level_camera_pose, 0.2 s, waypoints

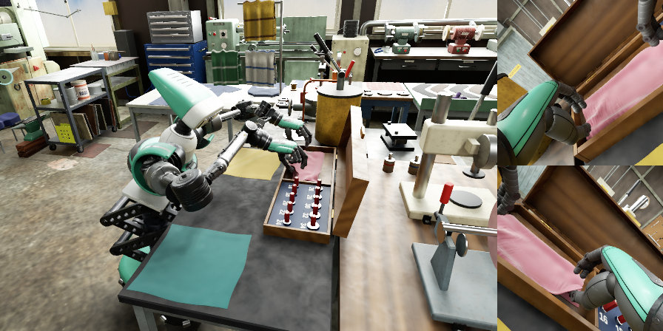R 157 554 1010, 40 91 -10, 90 -41 -12, 26, tips 15 26 124, 23 68 125, 6 67 125, -10 40 66, -22 39 59. L 206 555 1201, 40 91 -10, -84 40 36, 27, tips 15 -26 124, 24 -68 125, 6 -68 125, -10 -40 66, -22 -39 59. Base. Camera 606, -2 47 88, 100 3 0
R539638503540591490590459488026t500500500i500500500m500500500r500500500l500500500 L551639550540591490416540536027t500500500i500500500m500500500r500500500l500500500 B500500500

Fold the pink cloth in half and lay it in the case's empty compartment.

R537636503541591490590458488030t500498500i500502500m500502500l500500499 L549636551540591489416541535031t500502500i500498500m500498500l501500500
